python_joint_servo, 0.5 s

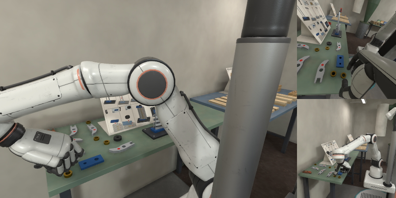R joints -61 26 81 -71 134 128, 407 372 55, 32 -7 -94, -33 -94 -4, 23, tips 24 36 155, 24 97 156, 9 62 106, -14 57 94, -30 56 85. Torso joints 274. Base. Camera -156 380 451, 79 -53 -30, -55 -84 2
arm.servo_j([-1.064, 0.460, 1.408, -1.236, 2.331, 2.238])
arm.gripper.move(0.023)
arm.move_thumb(0.024, 0.036, 0.155)
arm.move_index(0.024, 0.097, 0.156)
arm.move_middle(0.009, 0.062, 0.106)
arm.move_ring(-0.014, 0.057, 0.094)
arm.move_little(-0.030, 0.056, 0.085)
torso.move(0.274)
base.move(0.000, 0.000, 0.000)

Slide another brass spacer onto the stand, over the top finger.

arm.servo_j([-1.059, 0.464, 1.433, -1.170, 2.259, 2.291])
arm.move_thumb(0.023, 0.036, 0.155)
arm.move_ring(-0.014, 0.058, 0.093)
arm.move_little(-0.030, 0.055, 0.084)
